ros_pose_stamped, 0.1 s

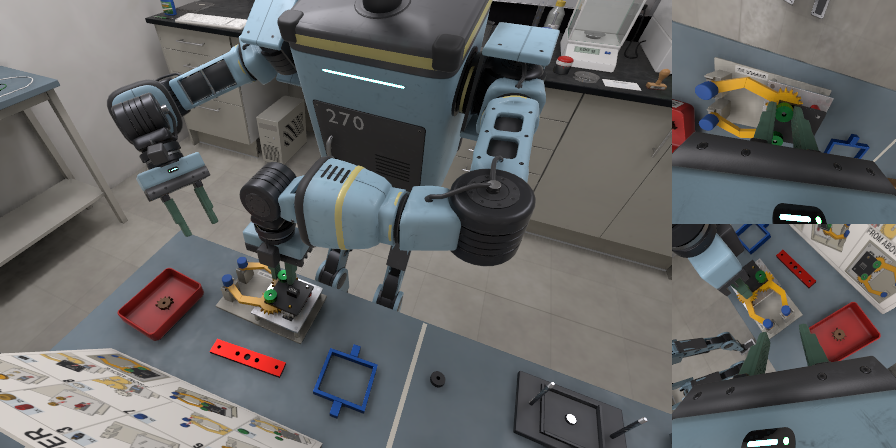R 458 -175 157, 21 57 -79, 94 -34 0, 42. L 430 -12 71, 0 0 -100, -12 99 0, 23. Base. Camera 750 276 618, -63 -34 -70, -48 88 1
right_pose: {position: {x: 0.4579, y: -0.1754, z: 0.1569}, orientation: {x: -0.776, y: -0.543, z: -0.264, w: 0.183}}
right_gripper: {position: 0.0422}
left_pose: {position: {x: 0.4297, y: -0.0125, z: 0.0713}, orientation: {x: 0.062, y: -0.998, z: 0.000, w: 0.001}}
left_gripper: {position: 0.0225}
base: {forward: 0.0000, left: 0.0000, turn_left: 0.000}

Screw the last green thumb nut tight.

right_pose: {position: {x: 0.4578, y: -0.1756, z: 0.1570}, orientation: {x: -0.776, y: -0.543, z: -0.264, w: 0.183}}
left_pose: {position: {x: 0.4296, y: -0.0124, z: 0.0713}, orientation: {x: -0.181, y: -0.983, z: 0.002, w: -0.003}}
left_gripper: {position: 0.0000}
base: {forward: -0.0002, left: 0.0002, turn_left: 0.000}
